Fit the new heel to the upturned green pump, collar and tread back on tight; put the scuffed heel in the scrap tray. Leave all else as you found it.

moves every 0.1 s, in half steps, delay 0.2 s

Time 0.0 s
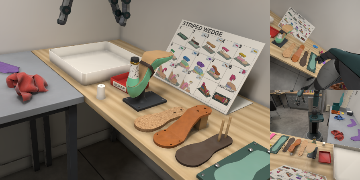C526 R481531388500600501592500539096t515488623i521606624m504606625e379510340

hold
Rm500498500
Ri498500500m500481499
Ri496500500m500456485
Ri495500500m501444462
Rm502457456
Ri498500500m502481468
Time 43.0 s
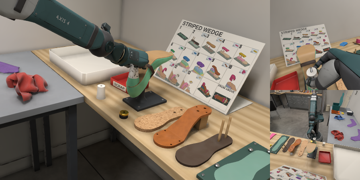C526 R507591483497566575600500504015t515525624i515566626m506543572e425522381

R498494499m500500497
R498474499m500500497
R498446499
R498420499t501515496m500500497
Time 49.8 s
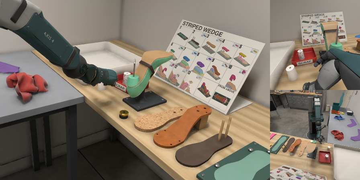C526 R478615494483571569597500524036t516511624i515582626m507544574e422525390

R497500550
R499500538500496500500
R500498521
hold
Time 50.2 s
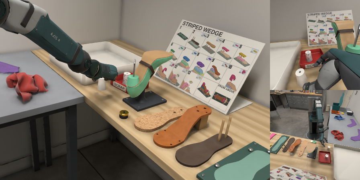C526 R478615507480571568596500528036t516511624i515582626m507544574e424532397

hold
hold
R496510517t499505500i500495500
R494518534500496500500
R493524539500496500500t500504500i500495500
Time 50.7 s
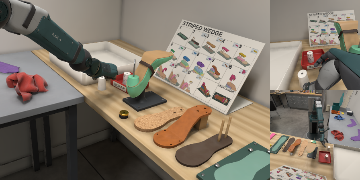C526 R478615508480571568596500529036t516511624i515582626m507544574e424532398

R492522530t500504500i500494500
R493518520500498500500t500504500i500494500
R495514515500498500500i500494500
R498506509t500504500i500494500
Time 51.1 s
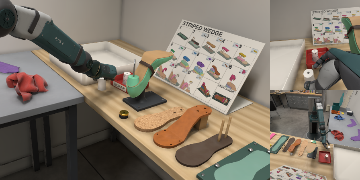C526 R476619515478571567595500531029t515516624i515576626m507544574e425537403

Rt500504500i500494500
Rt500504500i500494500
Rt500505500i500494500
Rt500505500i500498500
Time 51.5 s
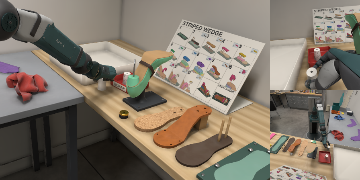C526 R476621517478571567595500532020t515521624i515569626m507544574e425539405

Rt500505499i501494498
Rt501511497i502488496m500500497
Rt501515496i503483495
Rt501516496m500500497
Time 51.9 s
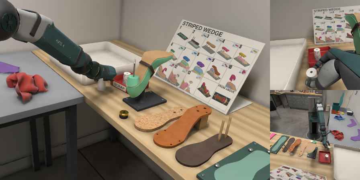C526 R476621517478571567595500532016t515523624i515565625m507544574e425539405

Rt501516496m500500497
Rm500500497
Rm500500497
R501496498
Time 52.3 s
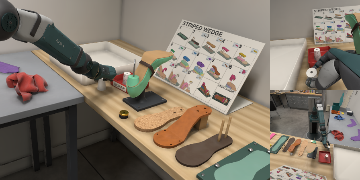C526 R476621517478571567595500532015t515524624i516565626m507544570e425539405

R501476498i501484495m500500497
R504450495
R514424483500504500500
R526412470500506500500t503515496m500500497
